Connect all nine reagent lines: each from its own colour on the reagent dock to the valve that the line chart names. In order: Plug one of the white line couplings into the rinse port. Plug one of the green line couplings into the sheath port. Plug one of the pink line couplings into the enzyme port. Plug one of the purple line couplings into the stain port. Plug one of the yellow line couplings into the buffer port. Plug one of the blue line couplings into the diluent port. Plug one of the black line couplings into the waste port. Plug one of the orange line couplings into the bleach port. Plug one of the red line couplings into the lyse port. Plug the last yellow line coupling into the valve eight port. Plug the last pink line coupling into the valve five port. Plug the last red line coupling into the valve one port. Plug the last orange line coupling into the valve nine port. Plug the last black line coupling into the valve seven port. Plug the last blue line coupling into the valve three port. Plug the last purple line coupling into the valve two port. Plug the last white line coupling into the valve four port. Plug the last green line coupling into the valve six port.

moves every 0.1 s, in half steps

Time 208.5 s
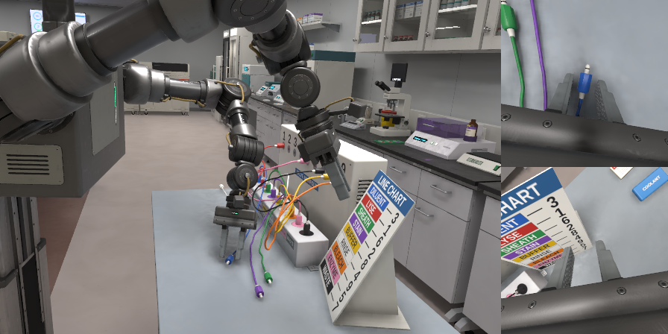C515 R546559432545588487473500404032e493473390 L490627492490589455403500522032e485529573

hold
hold
L500500500500500500468
hold
hold
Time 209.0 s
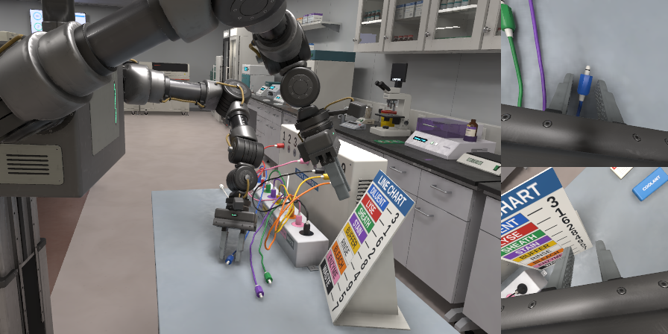C515 R545559432545588487473500404032e493473390 L490628492490589455403500522032e485530573

hold
hold
hold
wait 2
L501490504
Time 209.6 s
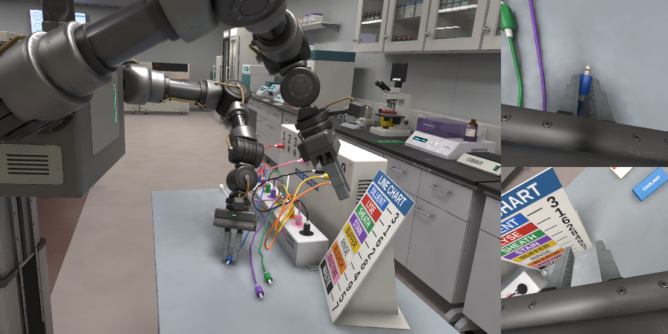C515 R545559432545588487473500404032e493473390 L490628492490589455403500522015e485530573

L500480506
L497462510497500501500
L492446510495498503500e489462528
L478430503489494503500e481462538
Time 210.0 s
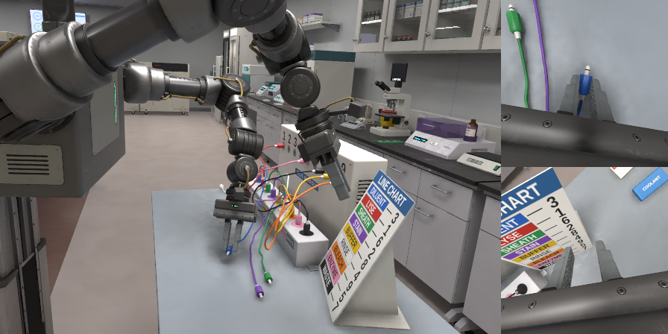C515 R546559432545588487473500404032e493473390 L489620494489588453402500522015e484524577

L463422496484490505500e471470551
L449418488479488508500e465480556
L441418481473486510500e463488555
L449416483475482513500
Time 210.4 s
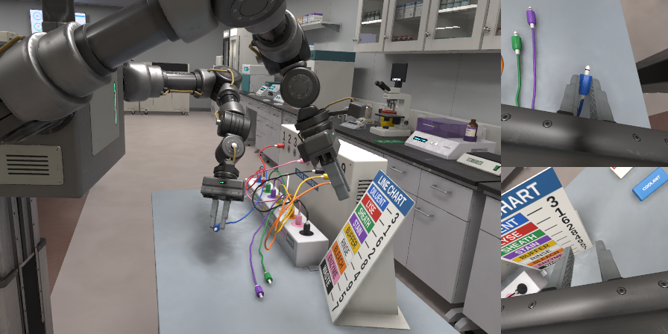C515 R545559432545588487473500404032e493473390 L479603492490579440401498513015e476519588

L463422492479478514500
L480428504484476518500
L495430515487474519500
L510434528492472518500
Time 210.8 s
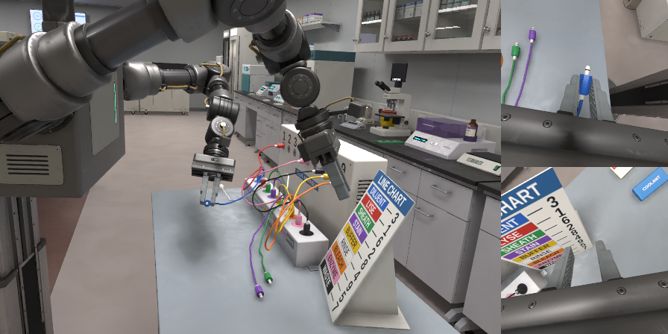C515 R545559432545588487473500404032e493473390 L475587492493570429401486496015e467515599

L521440538496470518500e450462543
L536444552501466517500e448456538
L546446559506466515500
L554450568509466511500
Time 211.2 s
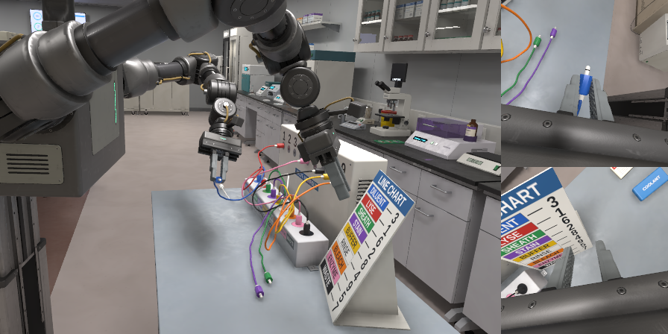C515 R545559432545588487473500404032e493473390 L481574503503570428407475472015e456507608

L559452572511466512500
L562452575513466513500
L560452574513466511500
L557452577513466511500
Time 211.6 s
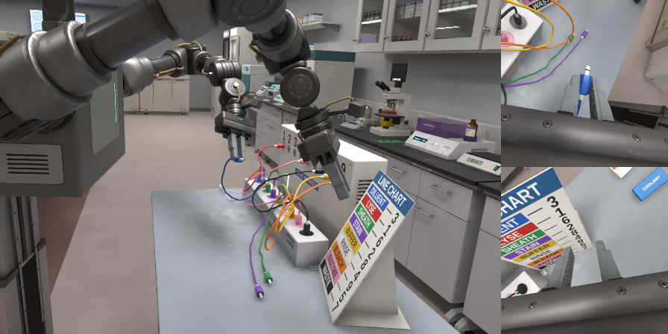C515 R545559432545588487473500404032e493473390 L494564519514576436420470448015e447499612

L552456578513466511500e473462506
L545460580514466509500
L540464583516466507500
L531466584516466507500
